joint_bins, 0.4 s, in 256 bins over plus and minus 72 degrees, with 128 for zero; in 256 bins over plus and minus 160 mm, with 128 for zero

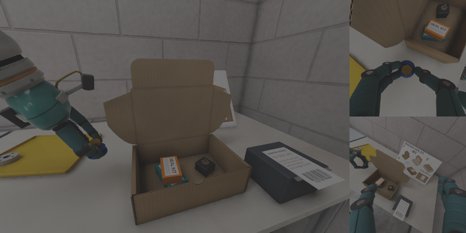R joints 45 102 6 134 99 -62 103, 397 -226 440, 72 38 -59, 63 -70 32, 126, tips 0 -75 146, 12 74 147, -12 74 147. L joints 94 74 -96 126 -112 47 -62, 440 166 119, 35 -27 -90, -78 -61 -13, 25, tips 0 21 145, 12 -21 146, -12 -20 146. Torso joints 480. Base. Camera 201 -2 275, 94 -2 -35, -2 -100 0

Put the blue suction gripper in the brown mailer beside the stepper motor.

128 128 127 128 128 128 128 255 128 128 128 128 128 128 128 128 128 138 104 131 121 141 135 122 20 128 128 128 128 128 128 128 128 128 128 128 128 128
